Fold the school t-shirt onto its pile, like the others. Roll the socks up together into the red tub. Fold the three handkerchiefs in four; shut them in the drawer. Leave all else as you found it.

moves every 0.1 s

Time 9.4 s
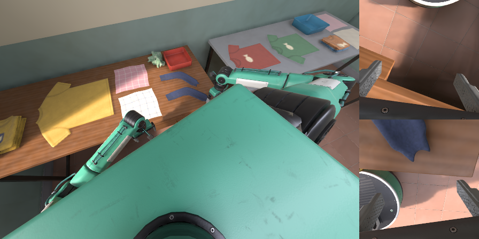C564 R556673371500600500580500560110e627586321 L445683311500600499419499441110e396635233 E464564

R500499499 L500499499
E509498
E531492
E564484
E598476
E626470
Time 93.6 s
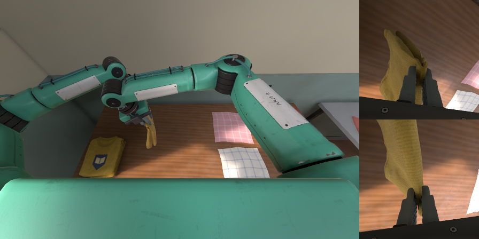C555 R463621330529595510590470531009e539557333 L450621365529595509590470531010e362575302 E500554

R527499522502488496500 L514498516502488496500
R529499524502488497500 L514498518502488496500
R530499526502488497500 L515499518502487497500
R530498527502487497500 L516499518502487497500
R530498528502487497500 L516499518502487497500
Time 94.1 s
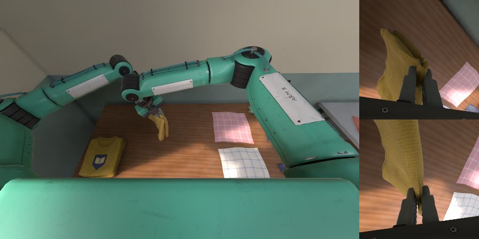C555 R477621343531593520579463549009e551553335 L457621375532593519579463549010e367577306 E500554

R531499528502488497500e527490501 L517499519503487497500
R530499528502488498500 L518498519503488498500
R530498528502488498500 L518498519502489498500
R530498528502489498500 L519498519502489498500
R529498529502490498500 L520499518502489498500
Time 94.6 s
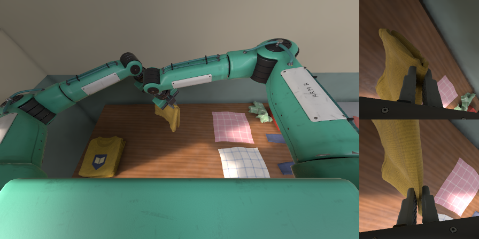C555 R492620358530591529565458564009e566549335 L466620385530591529565458563010e376579313 E500554

R529499529502490498500 L520498519502489498500e522499515
R529499529502490498500 L521498520502490499500
R530499530502490499500e529504496 L522498520502490499500
R531499531502490499500 L523499520502490499500
R531499531502491499500 L523498520502490499500
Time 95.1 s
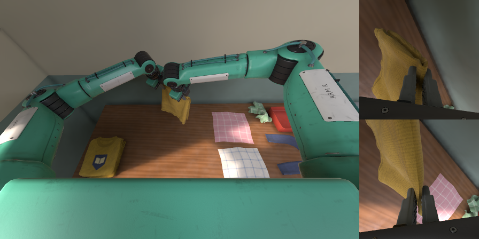C555 R507621374526589537551455573009e581549333 L476621396526589537552455573010e387580320 E500554

R529498530502492499500 L522498519502491499500
R525498525502493499500 L519498517502492499500
R519498520502494499500 L516498514502494499500
R513498513501496500500 L511498509501496499500
R508499507501497500500 L506499504
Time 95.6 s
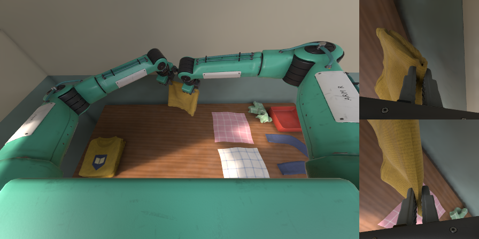C555 R519621387523588542542452577009e590549330 L485621404523588542542452577010e398580326 E500554

R503499503 L502499501501499500500
L501499499501499500500
hold
hold
hold
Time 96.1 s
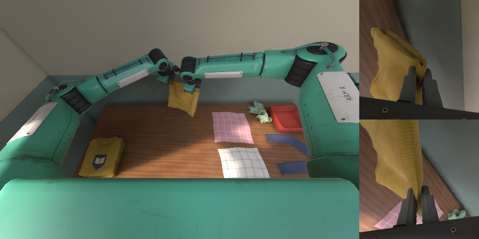C555 R520621388522588543541452578009e591549330 L486621405522588543541452578010e399580326 E500554

hold
R500499498
hold
hold
hold
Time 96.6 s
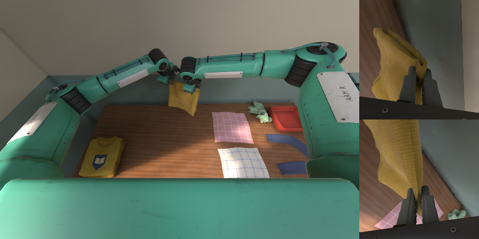C555 R519621388522588543541452578009e591549330 L486621405522588543541452577010e399580326 E500554

hold
hold
hold
hold
hold
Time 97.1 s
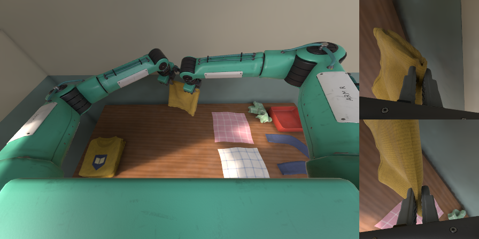C555 R519621388522588543541452578009e591549330 L486621405522588543541452577010e399580326 E500554

hold
hold
hold
hold
hold
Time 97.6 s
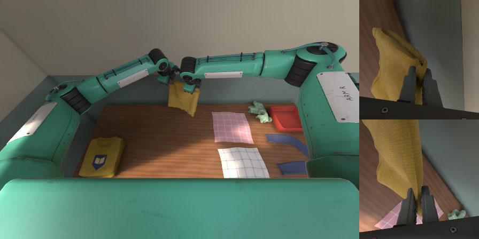C555 R519621388522588543541452578009e591549330 L486621405522588543541452577010e399580326 E500554

hold
hold
hold
hold
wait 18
B500501502
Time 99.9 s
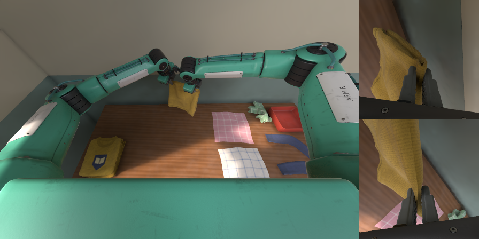C555 R519621388522588543541452578009e591549330 L486621405522588543541452577010e399580326 E500554

B497506511
B493514525
B489523540
L493497497500500499500 B485531553
R494497497 L494498498 B482536563
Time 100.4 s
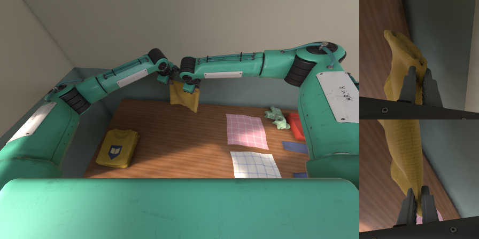C555 R519621387522588543541452578009e594549328 L485621405522588542541452578010e402580328 E500554

B479540570
B478542574
B478542576
B479540573
B480537567
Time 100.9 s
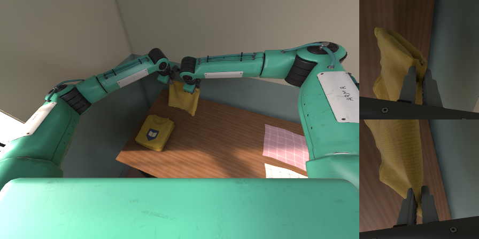C555 R520621387522588543541452578009e597549328 L486621405523588542541452578009e405580329 E500554

B483533558
B487526547
B491518533
B496510517
hold
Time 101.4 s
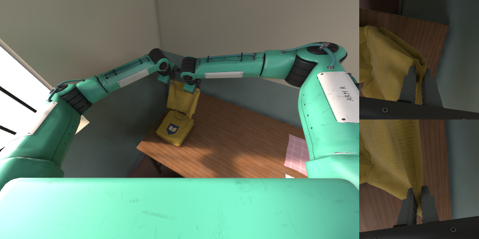C555 R520620388523588543541452577009e593549331 L487621406523588543541452577009e401580327 E500554

hold
hold
hold
hold
hold
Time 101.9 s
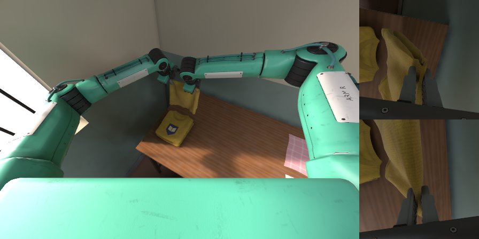C555 R519621387522588543541452578009e591549330 L486621405523588543541452578009e400580326 E500554

hold
hold
hold
hold
hold
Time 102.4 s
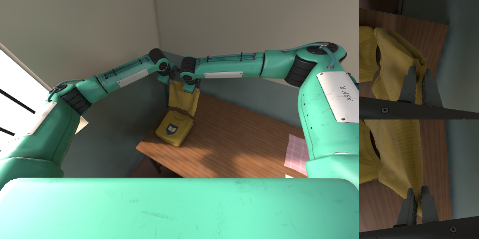C555 R519621387522588543541452578009e591549330 L486621405522588542541452578009e399580326 E500554

hold
hold
hold
hold
hold
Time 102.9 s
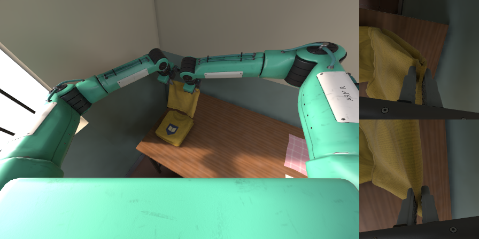C555 R519621388522588543541452578009e591549330 L486621405522588542541452578009e399580326 E500554

hold
hold
hold
hold
hold
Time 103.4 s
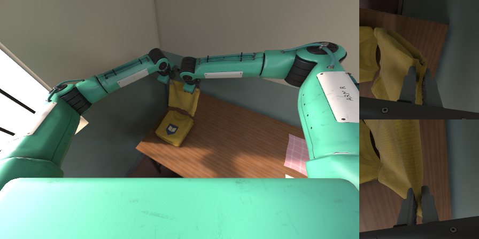C555 R519621388522588543541452578009e591549330 L486621405522588542541452578009e399580326 E500554

hold
hold
hold
hold
hold
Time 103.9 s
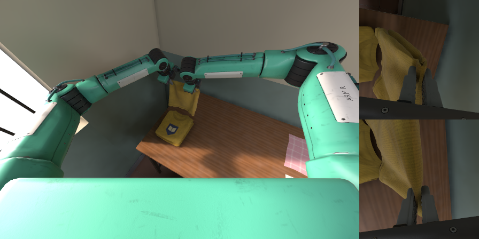C555 R519621388522588543541452578009e591549330 L486621405522588542541452578009e399580326 E500554

hold
hold
hold
hold
hold
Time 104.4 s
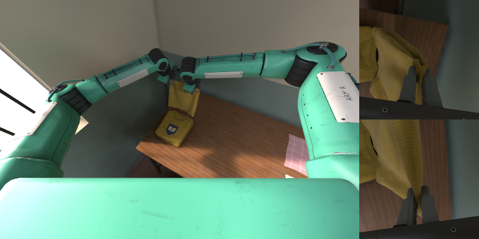C555 R519621388522588543541452578009e591549330 L486621405522588542541452578009e399580326 E500554

hold
hold
hold
R501499501 L502499501
R503499504 L503499504
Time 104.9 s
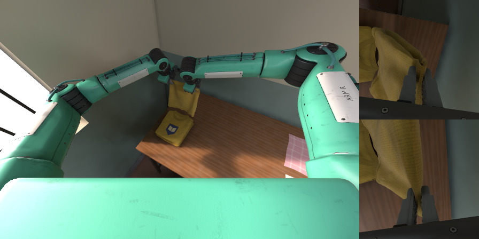C555 R520621388522588543541452578008e591549330 L486621406523588542541452578009e400580326 E500554

R506501509 L506500509
R509502514 L509501514
R511504517 L511504517
R511506517 L511506517
R509508514500501500500 L509508514
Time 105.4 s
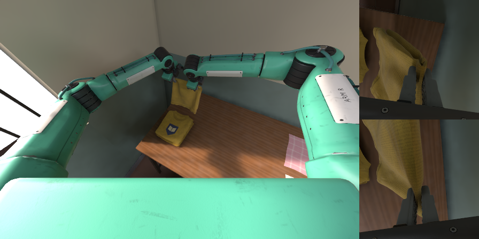C555 R524623396522588542541452578009e592551330 L491623414522588542541452578009e408580329 E500554

R506510510 L506510510
R503514504 L503513504
R500516499 L500517500
R498518496e494508502 L499519496
R497519493e495508502 L497518493
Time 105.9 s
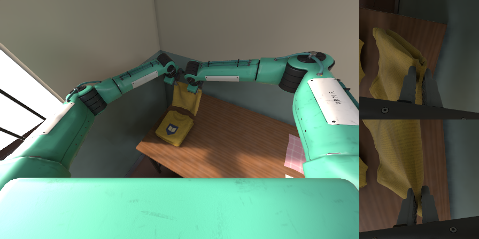C555 R525632397523588542542452577009e591555330 L492632415522588542541452578009e411584329 E500554

R495514489 L494513489
R493508485 L492508485501501500500
R490503481501500499500 L490504481
R489503478502500499500 L489503478501500499500
R488504478 L488503478e480503491
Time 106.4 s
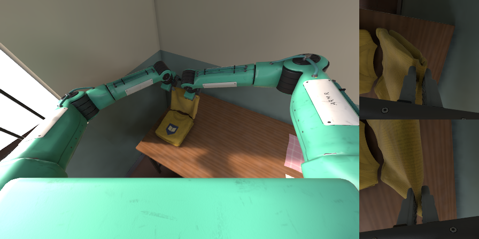C555 R521636389523587544541450576009e589557331 L487636407523587544541450576009e403588325 E500554

R490504479501500499500 L489504479501500499500
R490504480 L490504481501500499500
R490505480501500499500 L491505480
R491505481 L490505480501500499500
R491505480501500499500 L490505480
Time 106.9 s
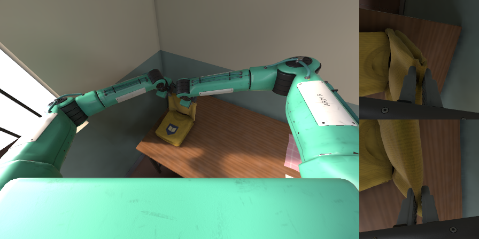C555 R516639379525586545541449576009e587559332 L482639397525586545541448575009e393590320 E500554

R490505480 L490505481501500499500
R490505481502500499500 L491506481501499499500
R491507482 L491507482502499499500
R492508483502500499500e491505502 L492508483
R493509483502499499500e490504502 L492509484502500499500
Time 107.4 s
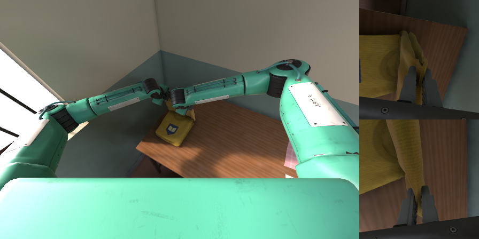C555 R511642371526584547540446574008e583562333 L478642389525584547540446575009e385593314 E500554

R492510484502500499500 L493509484502500499500
R493511484502500499500 L492511484503500499500
R493513484503500498500 L493512484503500499500
R494514485503500498500 L493514485503500498500
R493514487503500499500 L494513487503500498500
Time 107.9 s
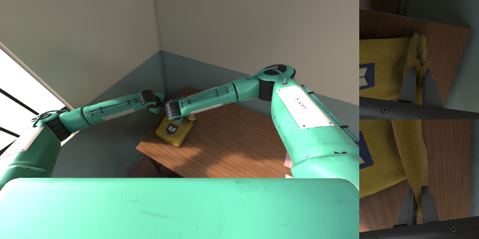C555 R507650363528581552538441571008e577567334 L473650381528581552538441571009e378597307 E500554

R495512489503500499500 L494512488502500498500
R496510490502500499500 L496509491502500499500
R498506493502500499500 L498507493502500499500
R499503495 L500504496
L500501497
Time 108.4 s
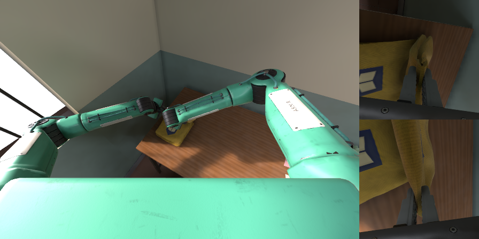C555 R505654360529579554537439569008e573571334 L472654378529579554537439570009e375601303 E500554

R501500499
L501499499
hold
hold
hold
L501498499
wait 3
R500500498 L501500498501500500500
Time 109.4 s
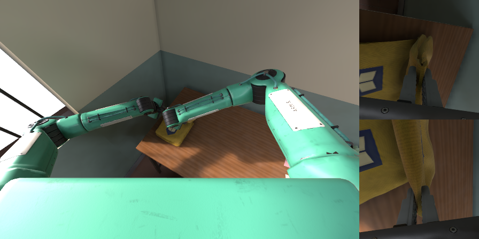C555 R505654360529579554537439570008e573571334 L472654378529579554537439570009e375600303 E500554

R500501497 L500501496
R499504494501500499500 L498504494501500499500
R497506492502500499500 L497506493502500499500
R495509490503500499500 L496508491503500499500
R495510489503500498500 L495510489503500499500
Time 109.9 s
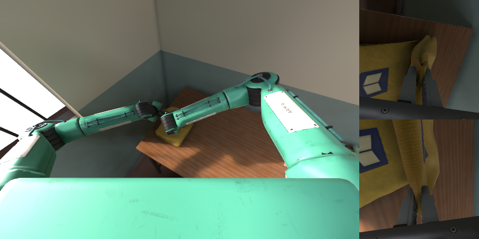C555 R503658356530577556536436568008e570573334 L470657374530577556537436568009e373602300 E500554

R495511488503500498500 L495511488503500498500
R495511488503500498500e485510499 L495512487503500498500
R495512487504500498500e484509499 L494511487504499498500
R494512487504500499500 L494511487504499498500
R494512486503500499500 L495511487504500498500
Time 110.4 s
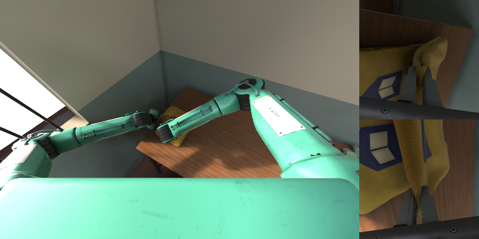C555 R500664351533572561534431564008e563579333 L467664368532572561534431564009e369607292 E500554

R495510488503500498500 L494511488503500498500
R495511487504500498500 L494511488503500498500
R495511487504500498500 L495511487504500498500
R494511487504500498500 L495511486504500498500
R494510487504500498500 L494510486504500498500
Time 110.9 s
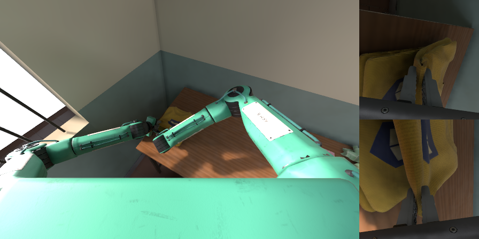C555 R497670345535567565532426559008e555586331 L464670362535567565532426559009e366611283 E500554

R494510486504499498500 L494510487504500498500
R495510486504500498500 L494510487505500498500
R494510487504500498500 L494510487505500498500
R494509487504500498500 L494509487504500498500
R495507489504500498500 L495506489504500498500
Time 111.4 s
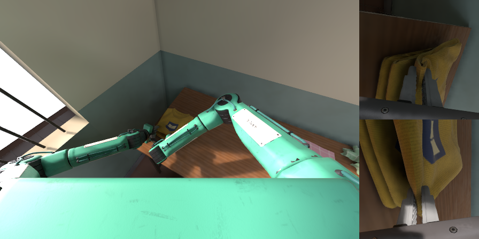C555 R493676338537561570529421554008e548593328 L460675356537561570529421554009e363615274 E500554

R497506490503500498500e487506495 L497505491503500498500e497503490
R498504493502500499500 L498503494502500499500
R499502496 L499502496502500499500
hold
hold
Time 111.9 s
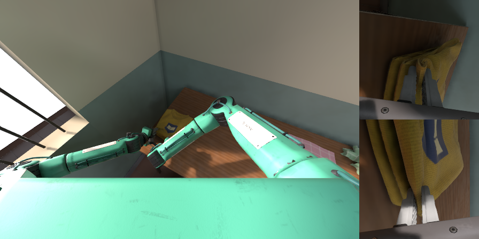C555 R492677336538558572528419551009e544595327 L459677354539558572527418551009e362616269 E500554

L500499499
hold
hold
hold
hold
L501499499
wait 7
R501498499 L501498500500500500507
R502497500501500500517 L502497501500500500517
R503495501 L503495501
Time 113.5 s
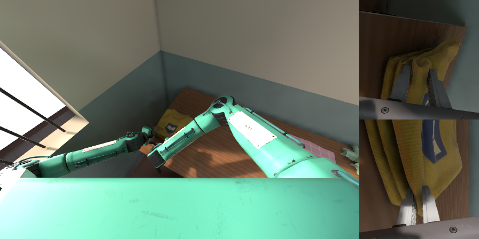C555 R493677336538558572528419551020e544595327 L459676355539558572527418551026e362616270 E500554

R503493501500500500527 L502496499499500501512
R501494498 L501494498
R498496494 L498497493
R493497486 L494496485
R490497479500500500503 L491496479
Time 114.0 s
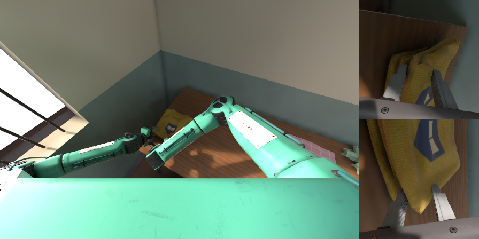C555 R491675333538558572528419551040e543595327 L458674350538559571528419552038e360614268 E500554

R491495478 L491495479
R493493482 L493493483501500500503
R495486487 L495487487
R496481489e494492502 L496481489500500500500
R498478492e497489504 L498478491499500500500
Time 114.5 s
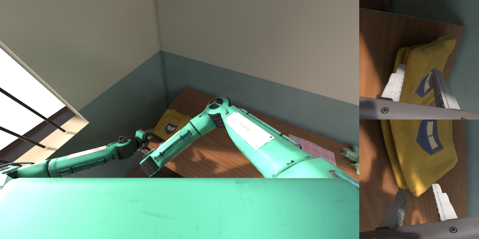C555 R487668325538558572528419551040e539595326 L454668343538558572528419551041e355610263 E500554

R500479494499500501500e501489505 L500478494498500501500
R503481495496500502500 L501480496497500502500
R505482496495500503500 L503482497495500503500
R507484496494500504500e512482509 L505484497493500504500
R509484495493500504500e509474510 L506484498493500504500
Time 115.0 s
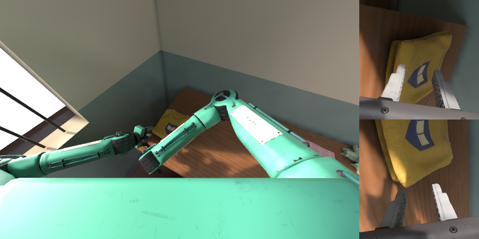C555 R489659323535566567531425558040e543589329 L455659342535566566531425558041e353604267 E500554

R512484495493500504500e510468511 L506484498493500504500
R514485495493500504500e512468510 L507485498493500504500
R517485496493500504500e515468509 L510485499493500504500
R518486497493500504500e518469508 L511486501493500504500
R519487498494500503500e522476506 L511487502494500504500
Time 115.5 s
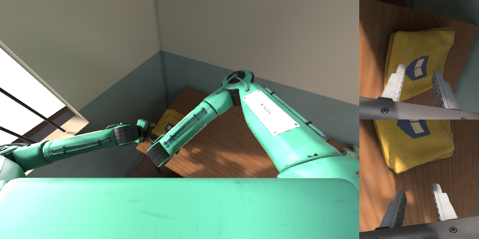C555 R497652322530576558536435567040e550572334 L459652342530576558536435567041e356601277 E500554

R518489498495500503500e524484504 L511488502495500504500
R514492499496501502500 L508491502496500503500
R509495500 L506495502
R504497499499500500500
L501498499500500500500
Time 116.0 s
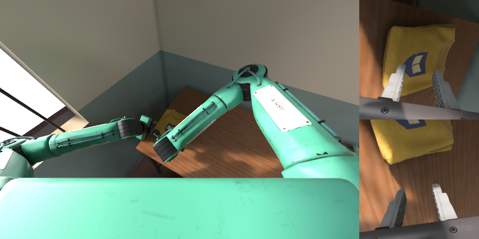C555 R501649321528579554538439570040e558567335 L462649343528580554538439570041e359601283 E500554

hold
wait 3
R501500499
R501500500
hold
hold
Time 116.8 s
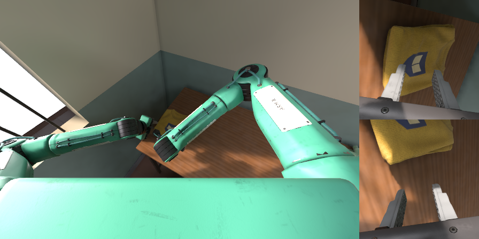C555 R502649322528579554538439570040e559567335 L462649343528580554538439570041e359601283 E500554

hold
R503500499499499501500 L502500500500502501500
R506501499498497501500 L504501501499504502500
R510502499496494500500 L507502503498507504500
R514502500494492500500 L510503504497509505500
R517503501492489500500 L511503506496512507500
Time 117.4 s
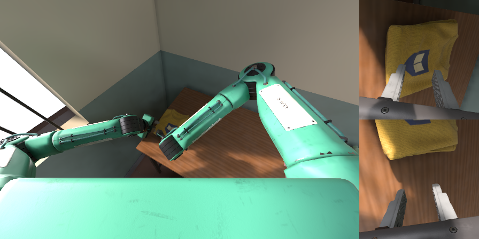C555 R505650322524583551532444576040e565565335 L464650344529582549547443567041e361601287 E500554

R519504500491488500500 L512503506495514508500
R520505500491487500500 L513504506495515508500
R520504500491487500500 L513504506495515508497
R520504500491487500500e532486494 L512504507496515509500
R519504499491488500500e532486494 L512504507496515509500
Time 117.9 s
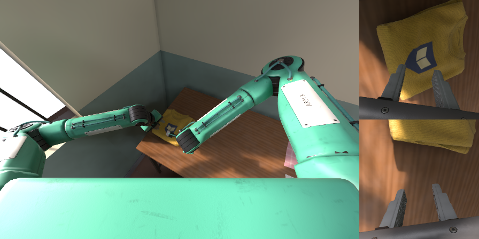C555 R514653322514590541513457589040e581560333 L470653348527590534571457556041e368597298 E500554

R519504500491488500500e531487493 L512504507495515508500
R520505499490487500497 L511505506495515508500
R520503500491487500500 L511502507496515508500
R520505499491487500500e533494488 L511504506495515509500
R519504500491487500500e538503485 L512503507495515508500
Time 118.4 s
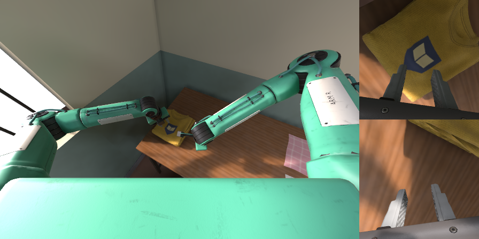C555 R524655322506596528491473596037e597554329 L475655352521596519589473537038e378594309 E500554

R520504500491488500500e538507483 L511504507496515508500
R521504499491488500500e532501484 L511504507496514508500
R520504499491487500500e529501484 L510504507496514509500
R519503499491487500500e528505484 L510503507495515509500
R519503499491488500500e526505484 L510503507495515508500
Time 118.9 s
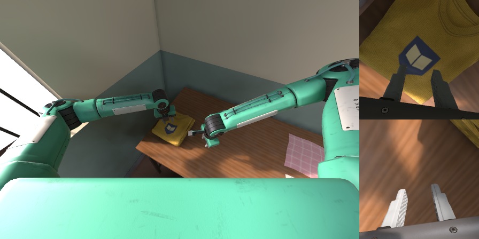C555 R535657322501599512470489595037e614556320 L481657356509599507599490513038e390591319 E500554

R518503499492489500500e520502487 L509503506496513507500
R516503499493490500500e515500490 L507503505497511506500
R511501499495492500500e509501493 L505500504498508504500
R507501499496495500500e506503495 L503500502499505503500
Re502503498
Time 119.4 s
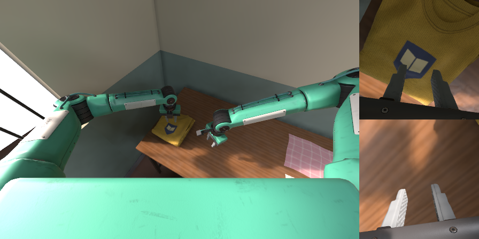C555 R542659322499600500455499589037e621556314 L484659359500600500600500495038e399589324 E500554

hold
L499500499500500500500
L499500499
hold
hold
hold
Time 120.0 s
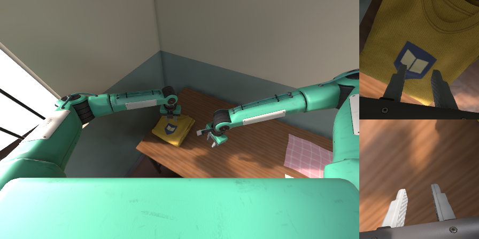C555 R542660322499600500455500589037e622557314 L484659359500600500600500495038e400589324 E500554

R499499499 L499499499
R498498499 L498499499
hold
hold
hold
B500499500
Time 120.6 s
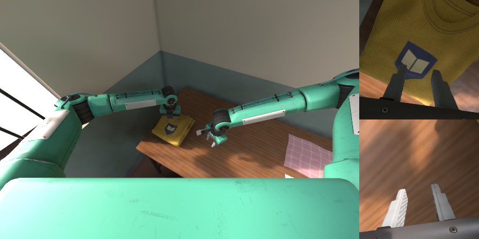C555 R542659322500600500455500589037e621557314 L484659359500600500600500495038e400589324 E500554

B499495498
B498489496
R501500498 B496483494
R502500498 B495477492
B494472489
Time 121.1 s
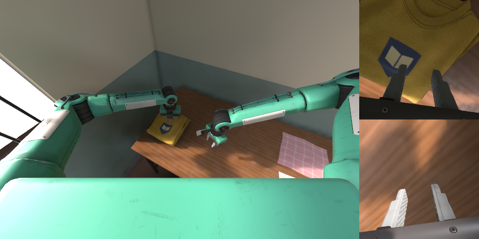C555 R542659322500600500455500589037e620557315 L484659359500600500600500495038e398589323 E500554

B493466487
B491461485
B490456484
B489452482
B489447480
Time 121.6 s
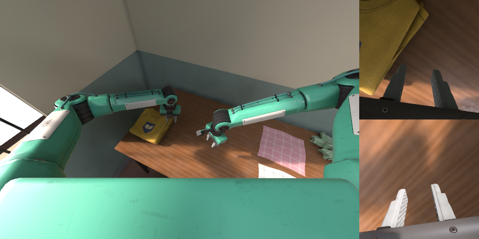C555 R542659322500600500455500589037e618557316 L484659359500600500600500495038e396589323 E500554

B488443478
B486439477
B485436476
B485433475
B484431473
